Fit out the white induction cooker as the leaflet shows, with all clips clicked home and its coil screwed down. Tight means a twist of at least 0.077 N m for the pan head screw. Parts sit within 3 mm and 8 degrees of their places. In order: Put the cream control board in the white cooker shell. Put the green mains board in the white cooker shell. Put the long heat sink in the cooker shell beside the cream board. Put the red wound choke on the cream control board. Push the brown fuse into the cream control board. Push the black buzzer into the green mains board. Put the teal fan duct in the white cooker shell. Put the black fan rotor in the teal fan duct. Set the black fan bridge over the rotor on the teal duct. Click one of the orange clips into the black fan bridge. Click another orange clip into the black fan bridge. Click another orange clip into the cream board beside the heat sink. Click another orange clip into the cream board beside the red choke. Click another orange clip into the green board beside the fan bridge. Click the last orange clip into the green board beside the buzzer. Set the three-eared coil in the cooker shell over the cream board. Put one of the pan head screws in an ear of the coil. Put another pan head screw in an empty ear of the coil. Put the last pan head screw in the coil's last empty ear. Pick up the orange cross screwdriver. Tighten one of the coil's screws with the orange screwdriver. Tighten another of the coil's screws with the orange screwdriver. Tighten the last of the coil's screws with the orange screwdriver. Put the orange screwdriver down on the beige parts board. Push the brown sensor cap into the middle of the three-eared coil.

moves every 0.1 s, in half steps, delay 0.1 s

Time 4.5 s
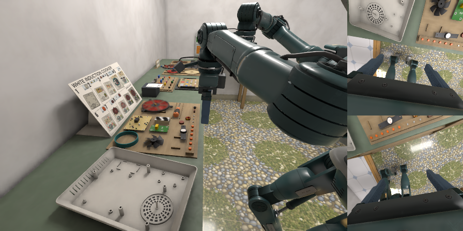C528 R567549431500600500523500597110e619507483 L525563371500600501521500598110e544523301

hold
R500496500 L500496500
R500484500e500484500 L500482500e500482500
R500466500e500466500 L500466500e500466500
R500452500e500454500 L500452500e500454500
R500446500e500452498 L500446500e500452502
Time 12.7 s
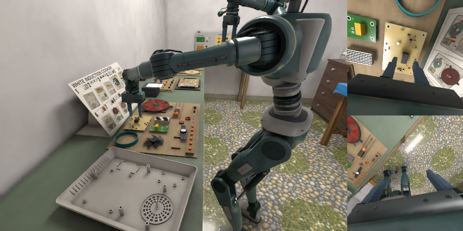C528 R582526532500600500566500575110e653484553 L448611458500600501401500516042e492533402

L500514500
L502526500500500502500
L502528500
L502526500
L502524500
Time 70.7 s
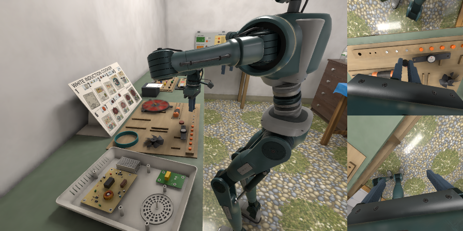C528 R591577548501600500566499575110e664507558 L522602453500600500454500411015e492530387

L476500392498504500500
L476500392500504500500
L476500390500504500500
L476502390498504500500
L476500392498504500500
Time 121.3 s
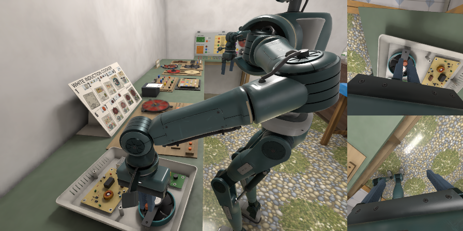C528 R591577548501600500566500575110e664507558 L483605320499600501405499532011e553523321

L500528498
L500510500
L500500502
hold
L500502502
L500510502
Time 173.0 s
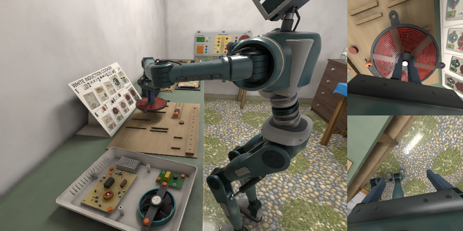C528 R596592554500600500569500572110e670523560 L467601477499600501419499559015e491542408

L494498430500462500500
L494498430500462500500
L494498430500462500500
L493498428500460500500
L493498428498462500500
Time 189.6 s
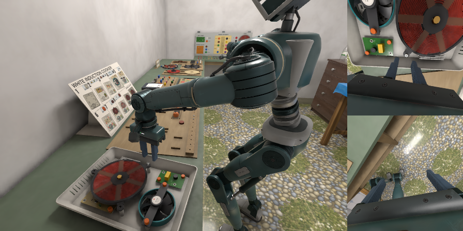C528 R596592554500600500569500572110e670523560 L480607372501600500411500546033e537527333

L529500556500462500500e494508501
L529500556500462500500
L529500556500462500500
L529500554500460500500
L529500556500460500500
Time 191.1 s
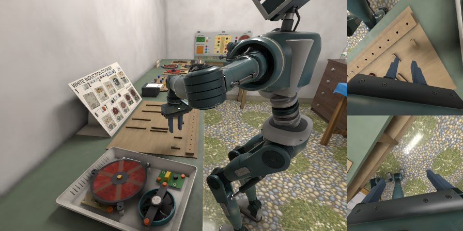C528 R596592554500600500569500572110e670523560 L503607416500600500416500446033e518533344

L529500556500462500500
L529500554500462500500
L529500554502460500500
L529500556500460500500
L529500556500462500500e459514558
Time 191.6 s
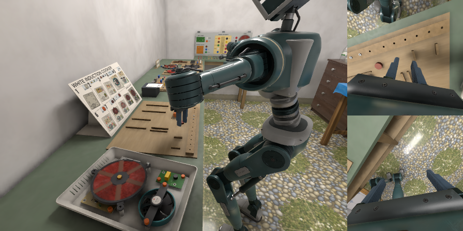C528 R596592554500600500569500572110e670523560 L511607430500600500440500420033e507538356

L529500556500462500500e461510562
L527500556500462502500
L529500556500462500500
L529500556500460500500
L529500554502460500500
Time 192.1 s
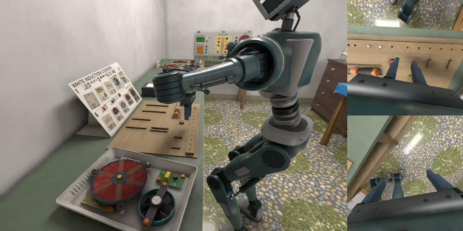C528 R596592554501600500569500572110e670522560 L518607445500600500470500405033e497542373

L529500556502462500500
L529500554500462500500
L529502552500462500500e486512568
L524510544500466500500e491510559
L515524529500480500500
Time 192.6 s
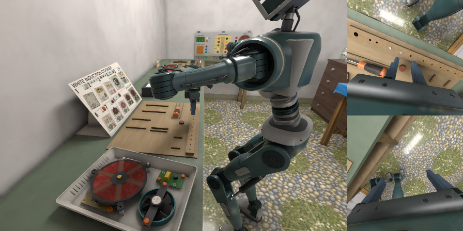C528 R596592554501600500569500572110e669522560 L526607459500600500505500400033e492546391

L507536513
L502528504
hold
hold
hold
L500514500500500500492
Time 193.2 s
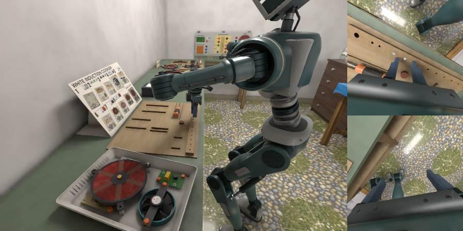C528 R596592554500600500569500572110e670522560 L527613462500600500511500401033e492550397

L500526500
L500530500
L500522500
L500514500
hold
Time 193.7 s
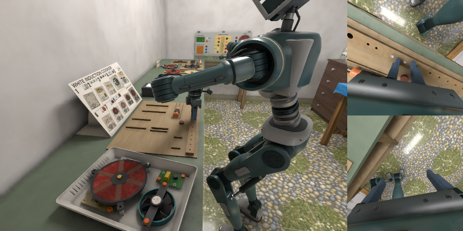C528 R596592554500600500569500572110e670522560 L527618462500600500511500401025e493552397

hold
L500498500500500500475
hold
L500500500
hold
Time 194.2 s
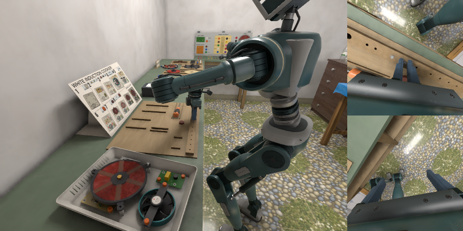C528 R596592554500600500569500572110e670522560 L527619462500600500511500401008e493552397

hold
hold
L500484500
L500462500
L498438498
L495424492500498500500
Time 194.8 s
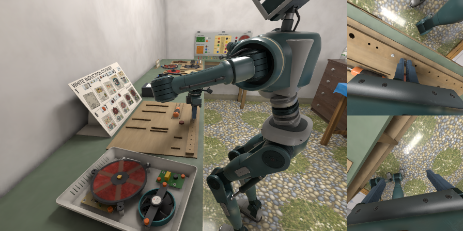C528 R596592554500600500569500572110e670522560 L527615462500600500511500401007e492551397

L483434465500488500500
L470452436500478500500
L458476413500470500500
L453492402500466500500
L452502398498464498500
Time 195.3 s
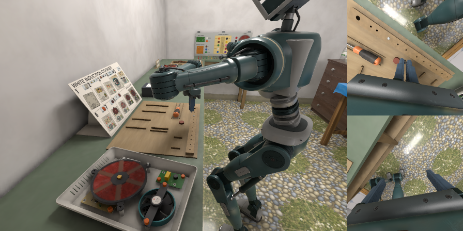C528 R596592554500600500569500572110e670522560 L521601450500600501525501403007e494543381

L452502398498464500500
L453500400500464500500
L452500398500464500500
L450500398498464500500
L450500398498464500500e584472428
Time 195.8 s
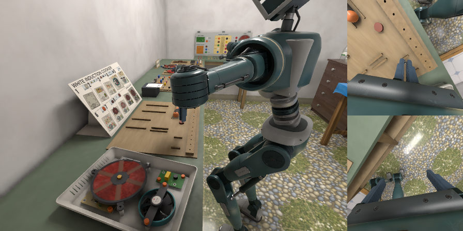C528 R596592554500600500569500572110e670522560 L509601424500600501555500416007e512534350

L451500400500466500500e583480440
L453500400500464500500e580480449
L452500398500464502500e571480463
L453500400498466500500e558486473
L453500400498466500500e552490477
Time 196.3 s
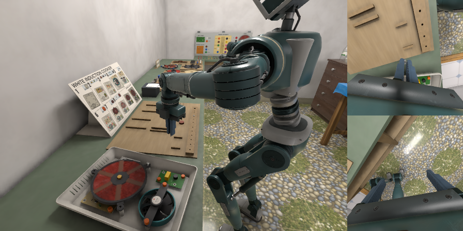C528 R596592554500600500569500572110e669522560 L496601397500600501579501439007e533528334

L453500400500464500500e543490484
L452500398500464500500e533492489
L451498400498464500500e521500492
L451500402498464500500
L453500402498466502500
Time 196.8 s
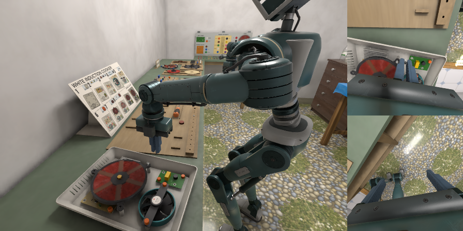C528 R596592554500600500569500572110e670522560 L483600370500600501595500467007e544526330

L453500400500466502500
L451500400500464500500e490508503
L451500402500464500500e480512506
L453500402498466500500e473512509
L458504409498468500500e471512511
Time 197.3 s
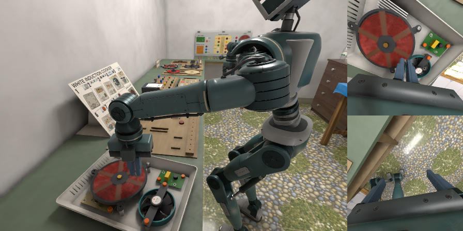C528 R596592554500600500569500572110e670523560 L471601343500600501600500500007e542527331

L465512427498472500500
L478526456498484502500
L490536483
L498526496
L500508500500500500500
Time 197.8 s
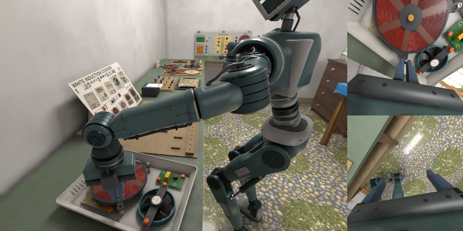C528 R596592554500600500569500572110e670523560 L463605327499600500598501519007e535530334

hold
hold
L498512502
L500522504
L500522504
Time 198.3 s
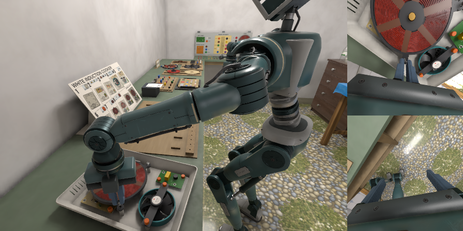C528 R596592554500600500569500572110e670523560 L463608328499600500598501519007e534530334

L500518500
L500514500500500498500
hold
hold
hold
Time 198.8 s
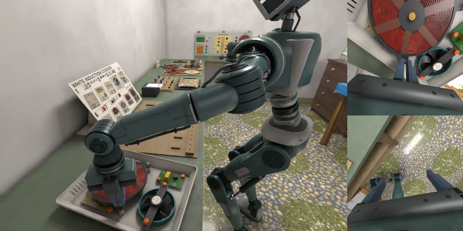C528 R597592554500600500569500572110e670522560 L463609328499600500598501519007e533530334

L500506500
L500496498
hold
hold
L500506500
L500516500
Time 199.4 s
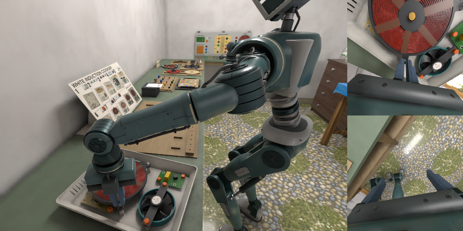C528 R596592554500600500569500572110e670523560 L463609328500600500598500519007e533530334

L500514500
hold
hold
hold
L500502500500538500500
L500500500500578500500e504508498
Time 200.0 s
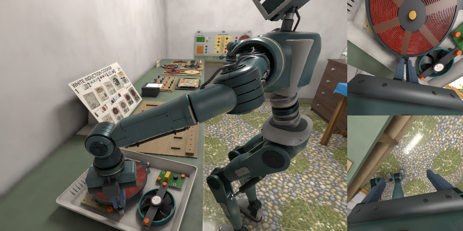C528 R596592554500600500569500572110e670523560 L463611328500600500599500516007e533531335

L500500500502596500500
L500500500502598500500
L498500500500596500500
L498500500500596500500e504508498
L498500500500596502500
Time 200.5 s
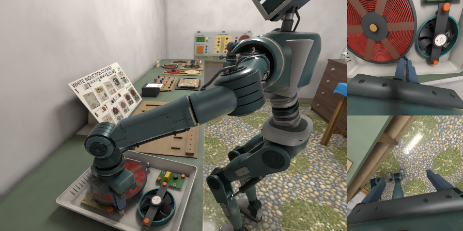C528 R596592554500600500569500572110e670523560 L463611328500600500576500435007e533531334

L498500500500596502500
L498500500500598500500
L498500500500592500500e500504500
L498500500500558502500
L498500502500522502500
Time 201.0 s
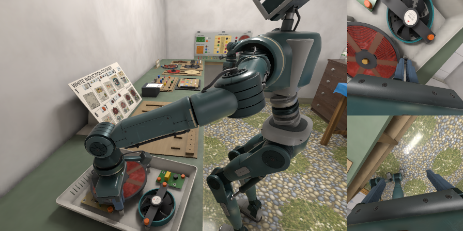C528 R596592554500600500569500572110e669522560 L463611327500600500503500400007e533533334

hold
hold
L498500502500500500512
hold
hold
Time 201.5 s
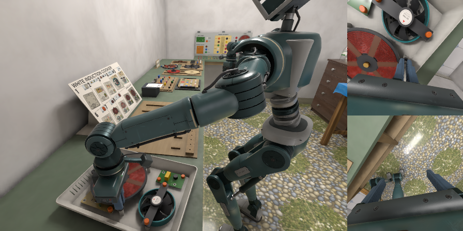C528 R596592554500600500569500572110e670523560 L463611328500600500499500400012e534533334

hold
L502498500500498500514
L505484508
L512472523500500500500
L525478554500502500500
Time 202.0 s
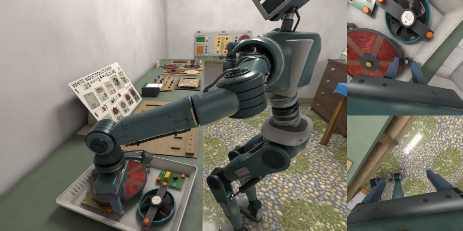C528 R596592554501600500569500572110e670523560 L464609329500600500499500400033e534532334

L538492583e531492487
L545500600500504500500e533496487
L548500602
L548500604502502500500
L548502602502502498500
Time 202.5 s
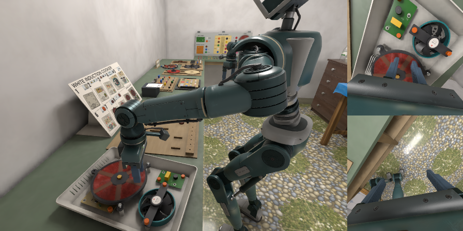C528 R596592554501600500569500572110e669522560 L474607352499600499497499400033e542530331

L546500602500504498500e498500500
L548500604500504500500e488504505
L546500602e482504506
L546500602502504500500e469506513
L546502602
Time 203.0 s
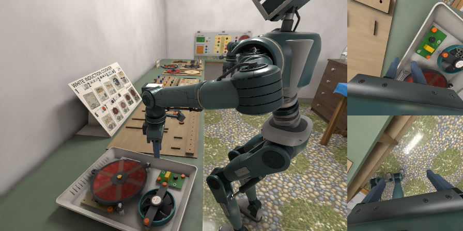C528 R596592554500600500569500572110e670523560 L487607379499600500494500400033e540529331

L548502602500504498500
L548500602
L546500602500502500500
L546500604502502500500
L546500602502502500500
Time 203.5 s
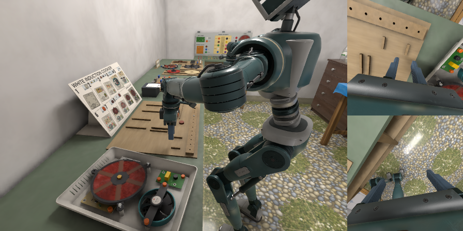C528 R596592554500600500569500572110e670523560 L499607407500600499491499400033e526531338

L548500602500504500500
L548500604
L548500604502502500500e418518596
L546500602502502500500e427514605
L544498602500504500500e434518616
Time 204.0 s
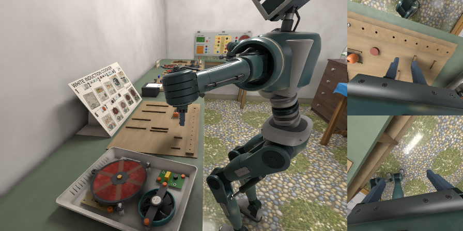C528 R596592554501600500569500572110e670523560 L512607434500600500488500401033e505537359

L548500602e445522622
L548500602502502500500e459520624
L547500600502502500500e471516625
L545502598502504500500
L540508591
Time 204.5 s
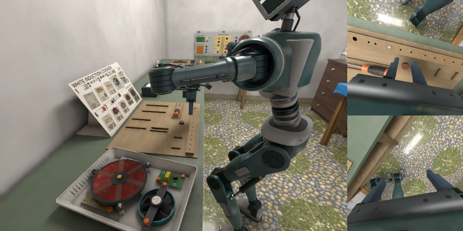C528 R596592554501600500569500572110e669523560 L524607461500600499486499401033e492542392

L527524558500502498500
L512536523
L502528504
L500512500
hold
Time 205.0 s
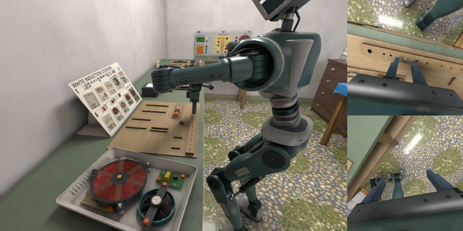C528 R596592554501600500569500572110e670523560 L528613471500600499485499401033e491547408

hold
L500514498502500500492
L500526498
L500530500
L500524502
